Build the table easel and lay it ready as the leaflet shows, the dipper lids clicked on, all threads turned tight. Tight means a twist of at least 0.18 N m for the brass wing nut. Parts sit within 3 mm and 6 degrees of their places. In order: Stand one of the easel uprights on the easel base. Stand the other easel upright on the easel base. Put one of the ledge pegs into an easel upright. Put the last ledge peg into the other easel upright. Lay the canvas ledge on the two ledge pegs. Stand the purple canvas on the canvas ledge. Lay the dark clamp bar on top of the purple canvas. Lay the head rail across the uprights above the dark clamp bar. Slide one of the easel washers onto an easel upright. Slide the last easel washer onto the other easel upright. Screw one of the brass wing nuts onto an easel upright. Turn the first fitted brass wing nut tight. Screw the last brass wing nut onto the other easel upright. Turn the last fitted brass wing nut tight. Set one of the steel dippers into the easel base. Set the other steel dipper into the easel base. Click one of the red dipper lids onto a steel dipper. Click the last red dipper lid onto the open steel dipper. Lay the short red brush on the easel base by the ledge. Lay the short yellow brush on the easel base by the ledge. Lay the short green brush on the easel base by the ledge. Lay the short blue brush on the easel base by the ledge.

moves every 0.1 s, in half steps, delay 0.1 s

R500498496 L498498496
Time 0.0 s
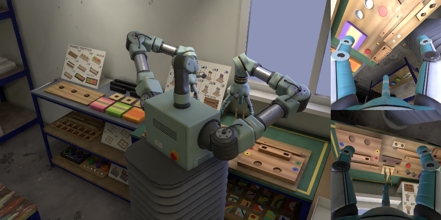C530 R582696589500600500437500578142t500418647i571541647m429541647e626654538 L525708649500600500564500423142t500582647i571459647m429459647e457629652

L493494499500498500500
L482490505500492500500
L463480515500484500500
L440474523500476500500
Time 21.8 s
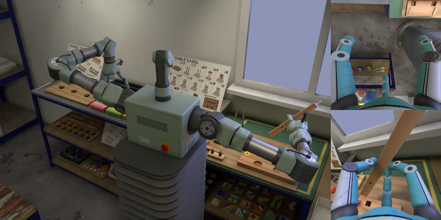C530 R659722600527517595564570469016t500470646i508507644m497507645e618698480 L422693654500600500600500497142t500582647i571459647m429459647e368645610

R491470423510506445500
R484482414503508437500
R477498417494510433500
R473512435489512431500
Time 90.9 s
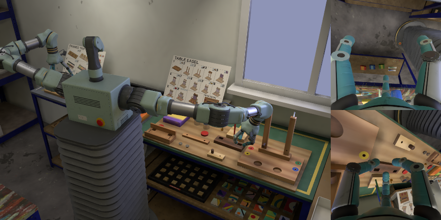C530 R588750599462590522436457564034t500475647i522512646m479513647e552681551 L333693698500600500600500506142t500582647i571459647m429459647e283645649

R421512510487544557500
R421514508488546558500
R421516508488546558500
R421518508485546558500
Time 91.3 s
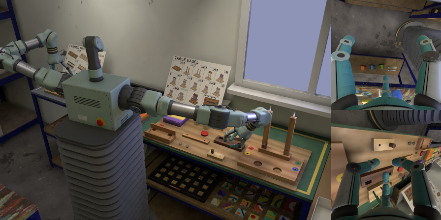C530 R575753601441576529471447579034t500475647i522512646m479513647e551685552 L333693698500600500600500506142t500582647i571459647m429459647e283645649

R425518508487544557500
R428520509486544555500
R436520507488540549500
R444516505490534541500
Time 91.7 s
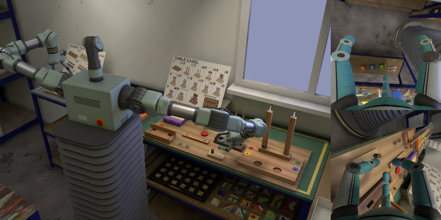C530 R563756604429558540508450586034t500475647i522512646m479513647e551687551 L333693698500600500600500506142t500582647i571459647m429459647e283645649

R456512503493526533500
R470508502496518522500
R482504500498510513500
hold
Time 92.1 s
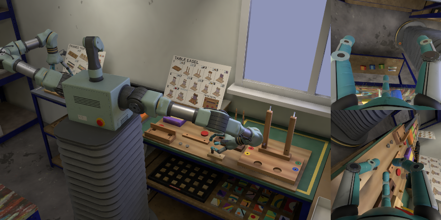C530 R557757605426548547526455586034t500475647i522512646m479513647e550688550 L333693698500600500600500506142t500582647i571459647m429459647e283645649

R495500498499502503500
R497498499
hold
hold
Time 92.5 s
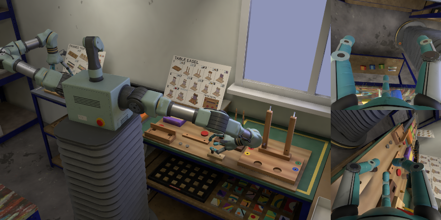C530 R557758605426547548527456586034t500475647i522512646m479513647e550688550 L333693698500600500600500506142t500582647i571459647m429459647e283645649

R497504499
R497512499
R497524499
R497532499
R497534499
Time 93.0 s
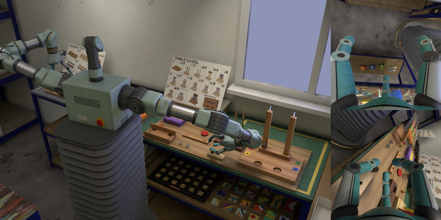C530 R556760605426547548527456586034t500475647i522512646m479513647e550691550 L333693698500600500600500506142t500582647i571459647m429459647e283645649

R497530499
R499522498
R499514498
hold
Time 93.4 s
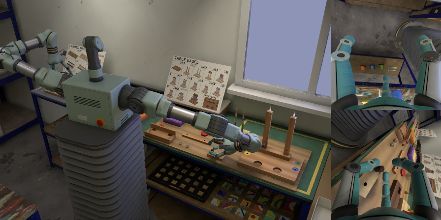C530 R556765605426547548527456586034t500475647i522512646m479513647e550696552 L333693698500600500600500506142t500582647i571459647m429459647e283645649

hold
hold
Rt500504500i497498500m504498500
Rt500505500i496498500m504497500
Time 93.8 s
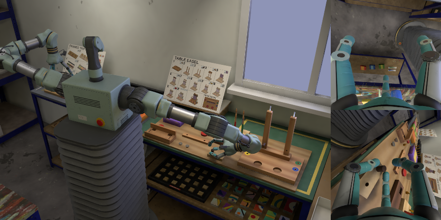C530 R556766605426547548527456586032t500476647i521512646m479512647e550696552 L333693698500600500600500506142t500582647i571459647m429459647e283645649

Rt500505500i496498500m504497500
Rt500505500i496498500m505497500
Rt500505500i496498500m505498500
Rt500505500i496498500m505497500
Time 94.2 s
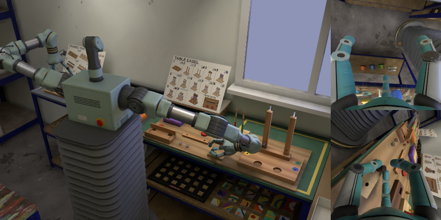C530 R556766605426547548527456586020t500483647i516509646m485509647e550696552 L333693698500600500600500506142t500582647i571459647m429459647e283645649

Rt500501500i496498500m501499500
Ri496498500
Rt500499499i496498500
Ri496497500
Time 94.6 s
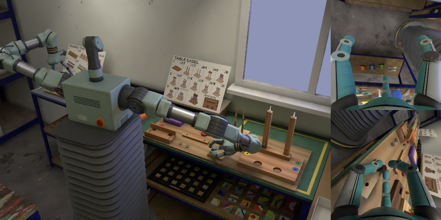C530 R556766605426547548527456586016t500483647i512507647m485509648e550696552 L333693698500600500600500506142t500582647i571459647m429459647e283645649

Ri496497500
Ri496497500
Ri495498500
Ri495498500
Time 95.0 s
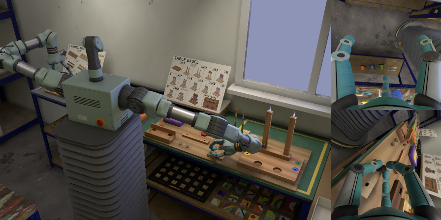C530 R556766605426547548527456586013t500482646i507504647m485509647e550696552 L333693698500600500600500506142t500582647i571459647m429459647e283645649

Rt500502499i497499498m505497498
Rt500506498i495497496m509495496
Rt500504499i498498497m506496497
hold
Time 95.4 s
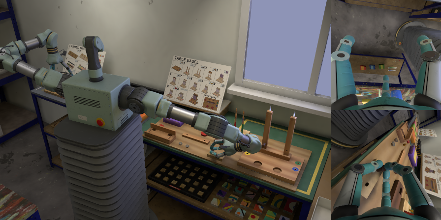C530 R556766605426547548527456586008t500483646i504502645m488508647e550696552 L333693698500600500600500506142t500582647i571459647m429459647e283645649

Ri499499500
Rt500505498i499500500m503495498
hold
hold
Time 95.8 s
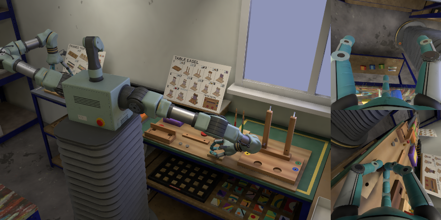C530 R556766605426547548527456586008t500483647i504502645m488508647e550696552 L333693698500600500600500506142t500582647i571459647m429459647e283645649

R498496501
R497492499i499499499m504494497
R497486499
R499480498t500505497
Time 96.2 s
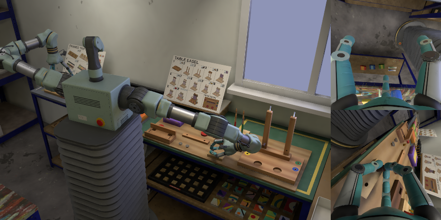C530 R556765605426547548527456586008t500483647i504502645m488508647e550695552 L333693698500600500600500506142t500582647i571459647m429459647e283645649

R499472498t500506497
R499466498m504494497
R499462498
R499460498
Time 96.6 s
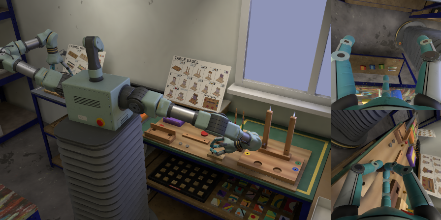C530 R556761605426547548527456586008t500483646i504502645m488508646e550691550 L333693698500600500600500506142t500582647i571459647m429459647e283645649

R497466499m505493497
R497472499
hold
R499490498
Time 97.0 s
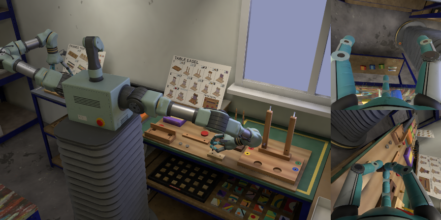C530 R556756605426547548527456586007t500483646i504502645m488508647e550687549 L333693698500600500600500506142t500582647i571459647m429459647e283645649

hold
hold
hold
R503494494502496495500
R512492489501490488500
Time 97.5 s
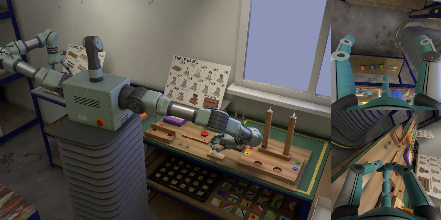C530 R557756605426547548527456586007t500483646i504502645m488508647e550687549 L333693698500600500600500506142t500582647i571459647m429459647e283645649

R525486480500482479500
R537484471500476470500
R549480460502468461500t500506497i499499500m504492496
R562478454503460451500
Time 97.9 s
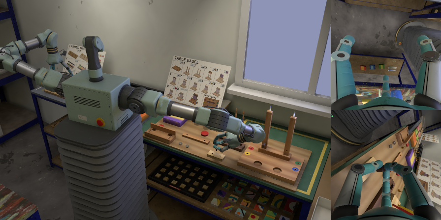C530 R562755600428558539509453588007t500483646i504502645m488508647e551685549 L333693698500600500600500506142t500582647i571459647m429459647e283645649

R573476450503456446500
R579478449501454443500
R583480452501454443500
R587484452500452441500
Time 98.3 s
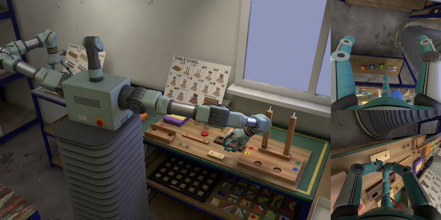C530 R575752592442578523473454585007t500483646i503502645m487507646e551680549 L333693698500600500600500506142t500582647i571459647m429459647e283645649

R591486454503452442500
R592490456503452442500
R596492458503452442500
R597494460500452441500
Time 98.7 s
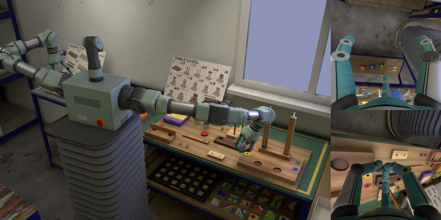C530 R591751584465593511438468572007t500483646i503502645m487507646e550676548 L333693698500600500600500506142t500582647i571459647m429459647e283645649

R597498465500452441500
R598500466502454440500
R598504471503454442500
R599506473503454442500
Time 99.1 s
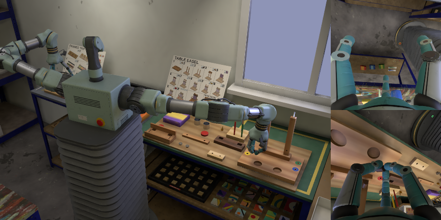C530 R608752578495600507415492552007t500483646i503502645m487507646e550672546 L333693698500600500600500506142t500582647i571459647m429459647e283645649

R599510477503452442500
R598512480502452440500
R595514484503454442500
R590516486503456442500
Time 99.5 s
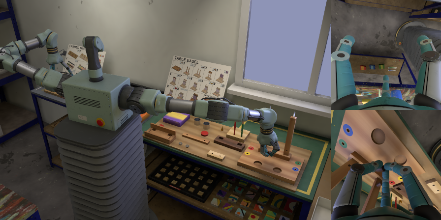C530 R625754575525596510406521527007t500483646i503502645m487507646e549672545 L333693698500600500600500506142t500582647i571459647m429459647e283645649

R580516489502460449500
R567516494503466455500
R552510495502474465500
R537506496502482474500
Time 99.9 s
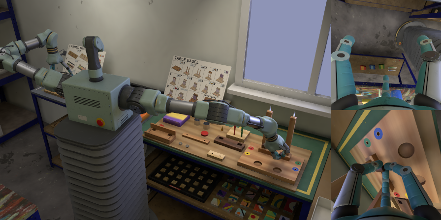C530 R638757574546587519411545508007t500483646i503502645m487507646e550675546 L333693698500600500600500506142t500582647i571459647m429459647e283645649

R521502498501490484500
R508500498
hold
hold
